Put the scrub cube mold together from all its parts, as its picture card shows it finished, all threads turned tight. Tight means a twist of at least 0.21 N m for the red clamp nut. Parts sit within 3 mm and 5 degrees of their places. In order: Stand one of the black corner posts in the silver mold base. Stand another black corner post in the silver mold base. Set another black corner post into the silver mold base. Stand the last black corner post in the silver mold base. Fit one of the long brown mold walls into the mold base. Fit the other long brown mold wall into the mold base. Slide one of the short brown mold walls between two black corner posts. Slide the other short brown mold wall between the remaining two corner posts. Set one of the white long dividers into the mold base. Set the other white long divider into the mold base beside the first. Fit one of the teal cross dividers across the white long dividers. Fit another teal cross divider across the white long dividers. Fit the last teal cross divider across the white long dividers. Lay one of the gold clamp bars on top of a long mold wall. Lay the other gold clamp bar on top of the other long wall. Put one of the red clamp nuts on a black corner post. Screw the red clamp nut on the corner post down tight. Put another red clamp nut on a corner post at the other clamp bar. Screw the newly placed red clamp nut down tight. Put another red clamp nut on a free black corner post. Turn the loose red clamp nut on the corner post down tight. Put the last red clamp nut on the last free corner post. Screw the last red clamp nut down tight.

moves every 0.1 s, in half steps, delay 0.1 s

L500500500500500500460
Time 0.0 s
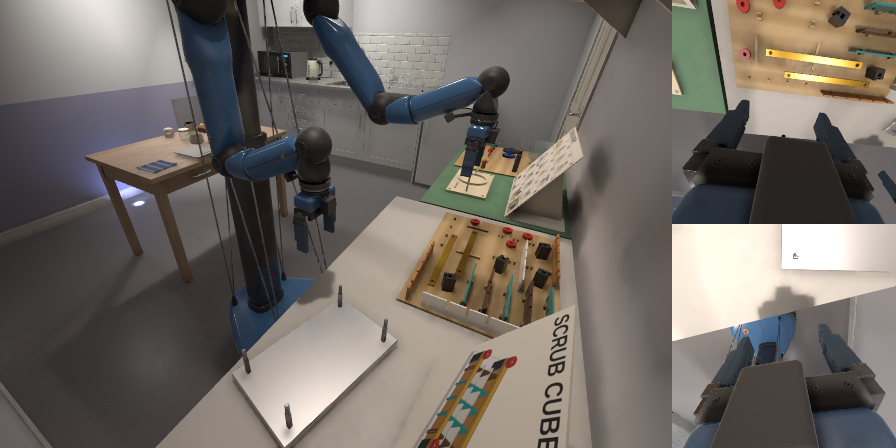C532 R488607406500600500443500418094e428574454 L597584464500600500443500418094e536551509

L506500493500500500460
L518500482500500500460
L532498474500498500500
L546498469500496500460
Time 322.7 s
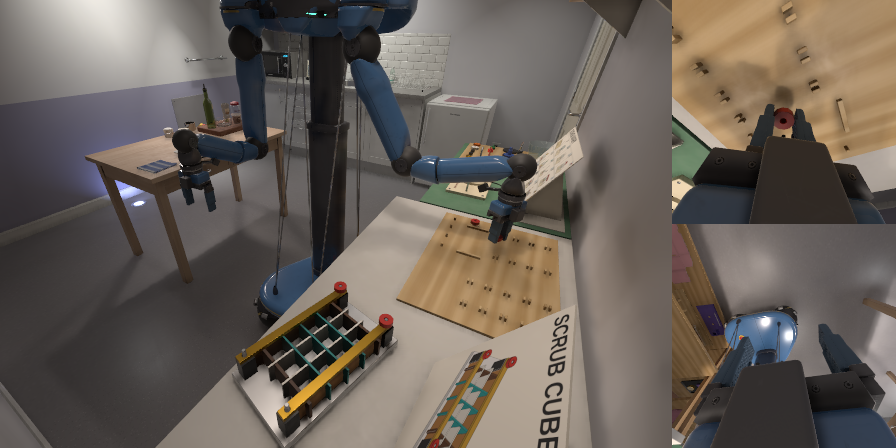C532 R381632493500600500410500544094e419599558 L624634448501600499408500461028e556587490

L401498461501472502500
L401498460499472502500
L401498460499470502500
L401496461499470502500
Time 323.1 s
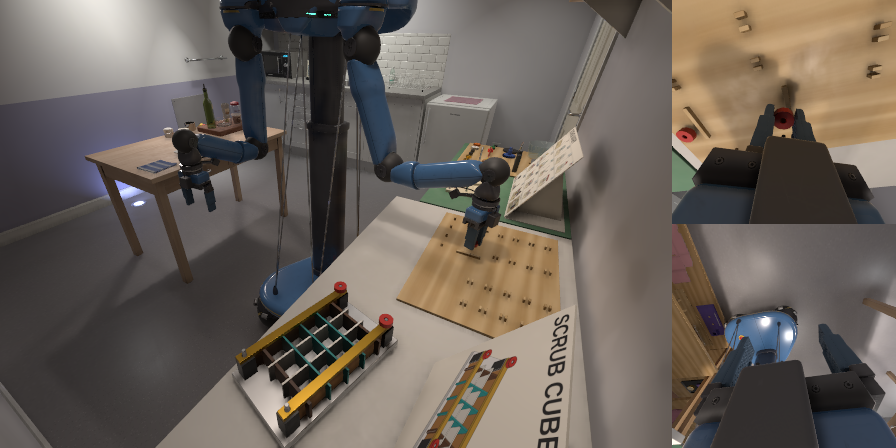C532 R381632493500600500410500544094e419599558 L599634438501600500421501439028e543593491

L401496461499470502500
L399496459500470500500
L401494460500470500500
L401494461499470502500
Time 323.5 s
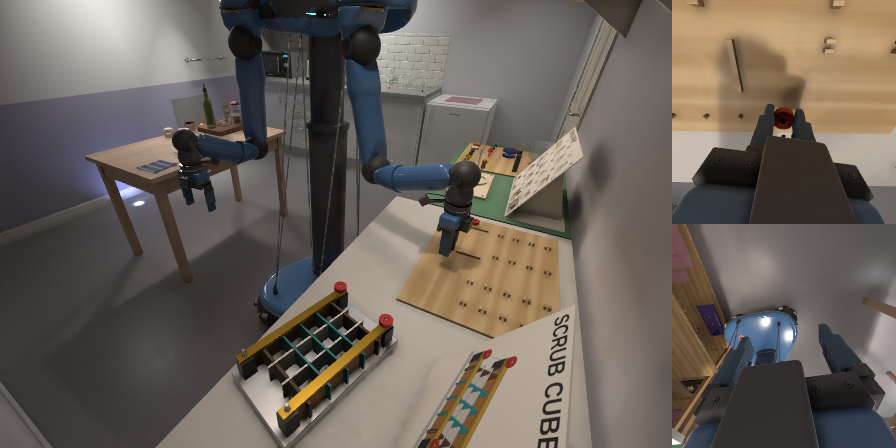C532 R381632493500600500410500544094e419599558 L576633429501600500437501423028e533595492

L401494461499470502500
L401494460499470502500
L401494460499470502500
L401492460498470501500
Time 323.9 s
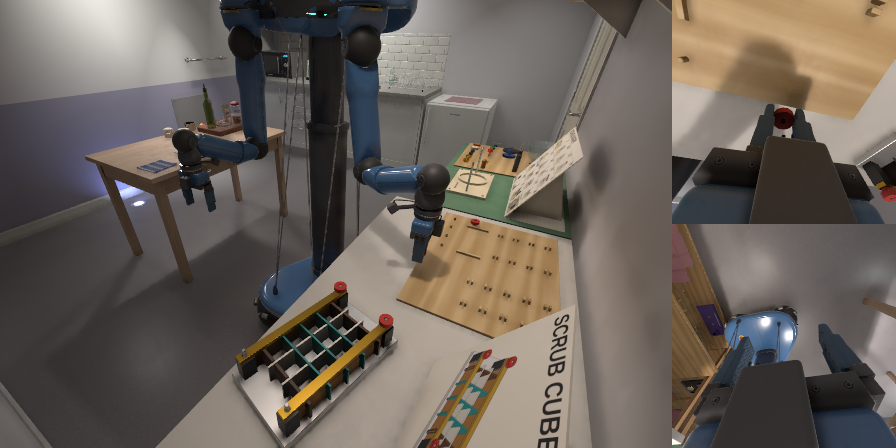C532 R381632493500600500410500544094e419599558 L554632421500600500456501410028e526596492

L401492460498470501500
L401492460499470502500
L399492459499470502500
L399490459500470500500
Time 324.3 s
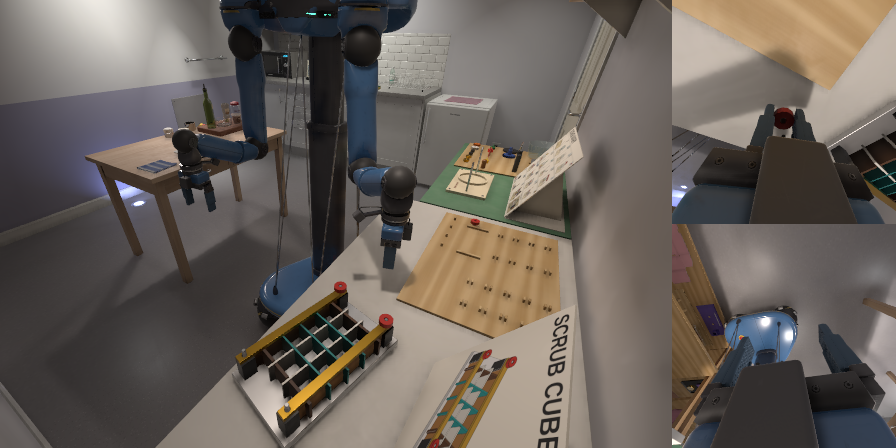C532 R381632493500600500410500544094e419599558 L532630412500600500478500403028e521596489

L401490460500470500500
L401490460499470502500
L401490461499470502500
L401490461499470502500
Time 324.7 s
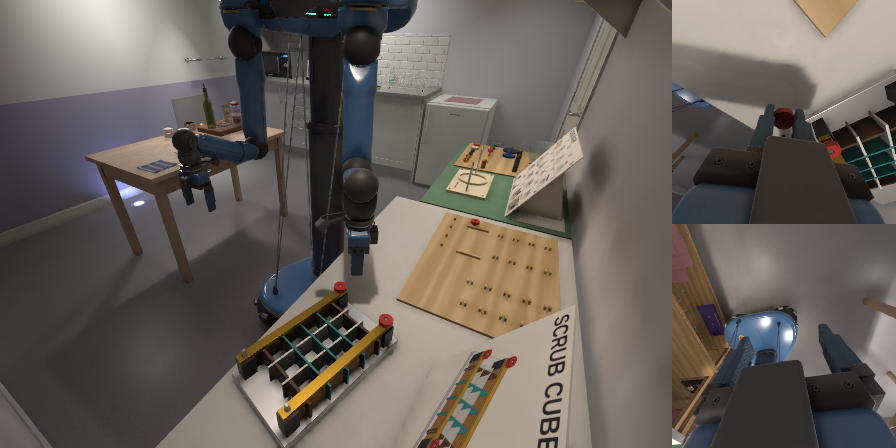C532 R381632493500600500410500544094e419599558 L510628404501600500500500400028e516593481

L401488460499470502500
L401488460499470502500
L401488461499470502500
L401488461500470500500
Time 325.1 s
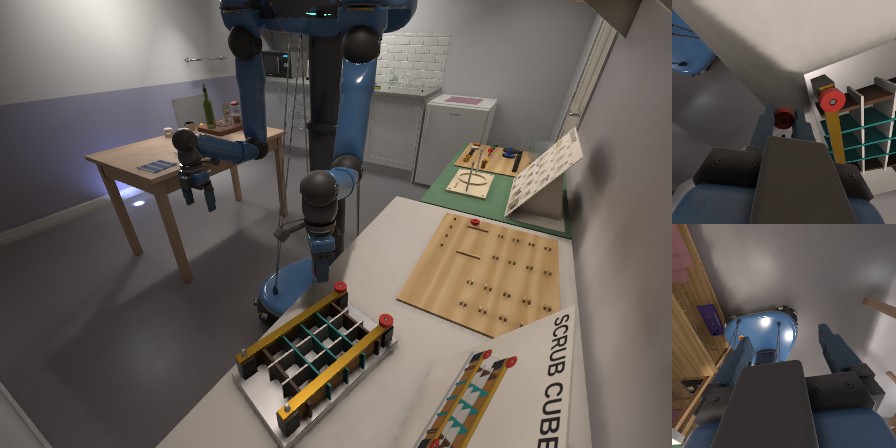C532 R381632493500600500410500544094e419599558 L491626396500600500521500402028e508588471

L401488460500470500500
L401486460498470501500
L401486461498470501500
L403486462499470502500
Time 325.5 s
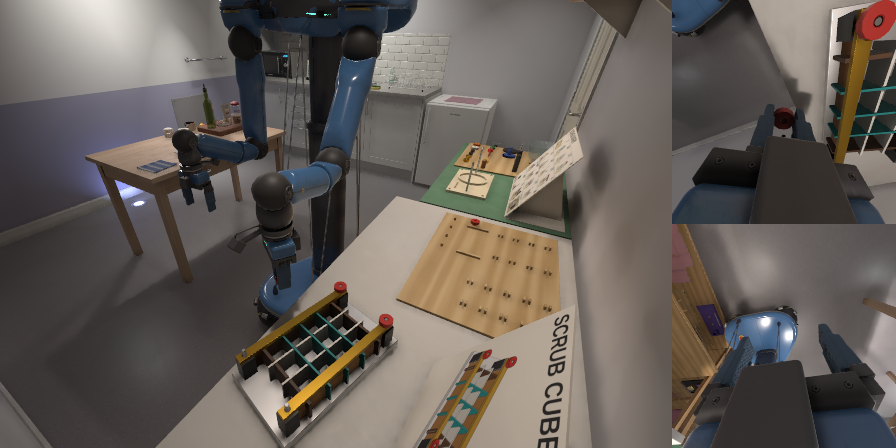C532 R381632493500600500410500544094e419599558 L465623386500600500545500411028e497579460

L407486463499472502500
L414488465499476502500
L435490473500484500500
L457492482498492499500
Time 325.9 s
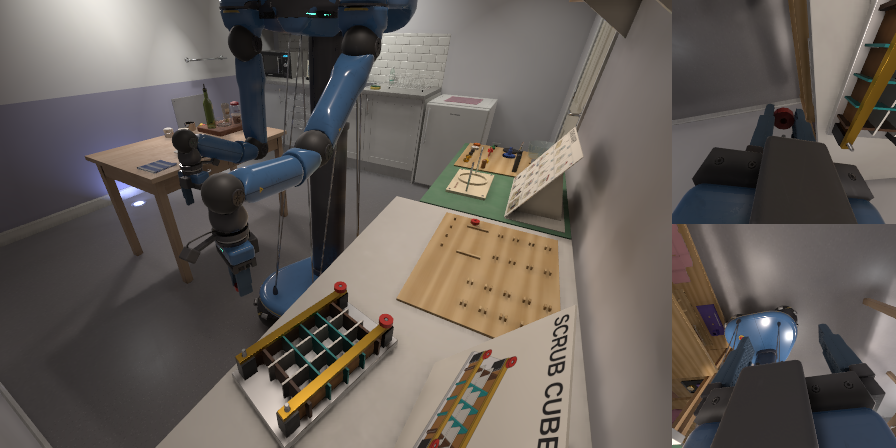C532 R381632493500600500410500544094e419599558 L446621378500600501562501421028e484565450

L481496493
L497498497
L502498501
hold
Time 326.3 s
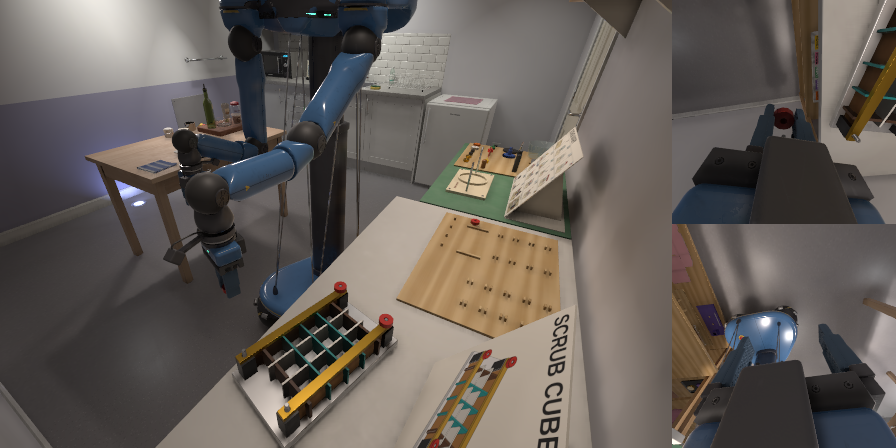C532 R381632493500600500410500544094e419599558 L442620377500600500563500423028e480559447

hold
hold
B502499502
B505498505
B509497508
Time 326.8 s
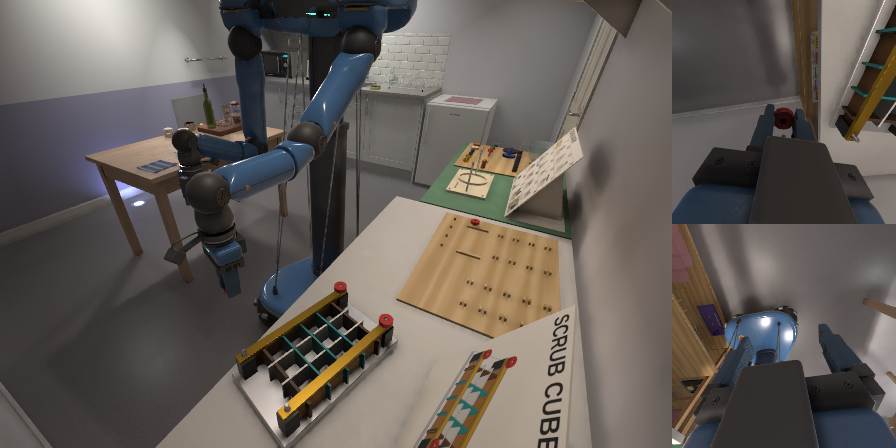C532 R381632492500600500410500544094e419599558 L442620377500600500563500423028e480559447

B513495511
B518494515
B521493518
B524492520
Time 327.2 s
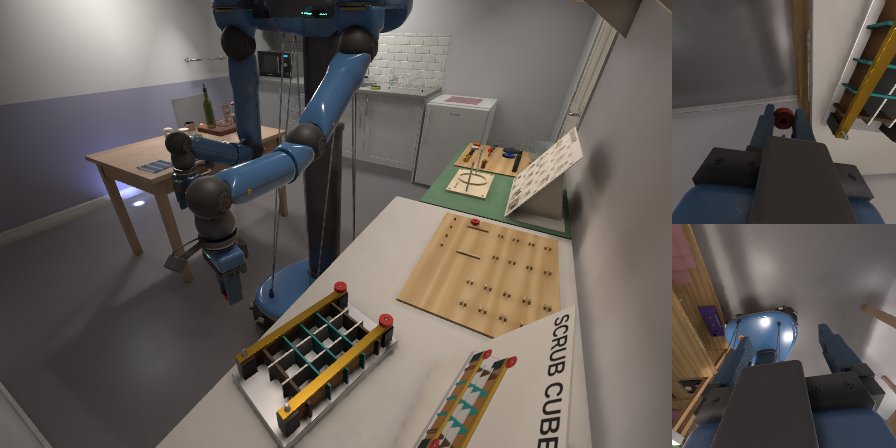C532 R379632485500600499409500541094e414599552 L444620372500600500566500425028e480559443

B526490523
B529490525
B531490527
B532489528
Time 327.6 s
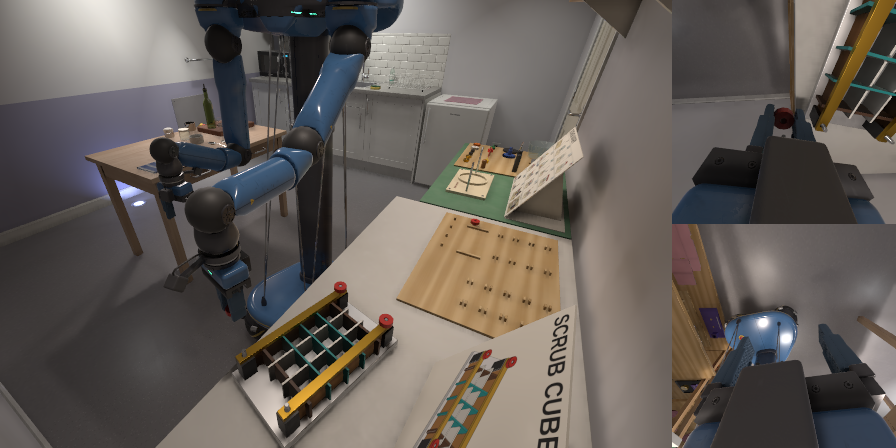C532 R375632467500600500406500534094e406599539 L449620359500600500572500430028e479559435

L501502498 B534488530
B535488531
B536488531
B536488531
